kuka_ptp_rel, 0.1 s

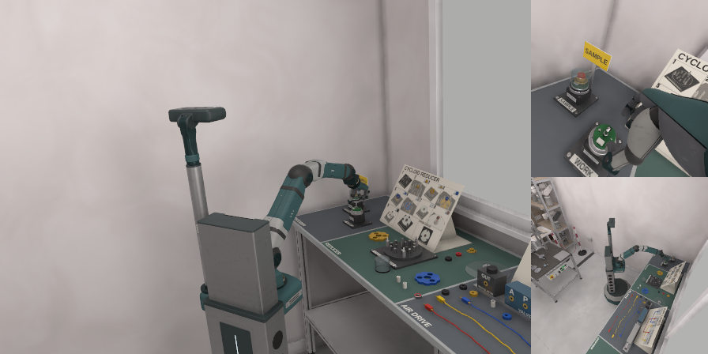R joints 5 41 67 30 29, 798 -29 120, 16 28 -95, 89 -46 1, 36, tips 15 12 111, 15 82 112, 6 43 74. Torso joints 526. Base. Camera -1178 -960 906, 77 57 -28, 57 -82 -11

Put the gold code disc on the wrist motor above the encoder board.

PTP_REL {A1 1.66, A2 -1.91, A3 3.44, A4 -2.32, A5 1.54}
GRIP(35.7)
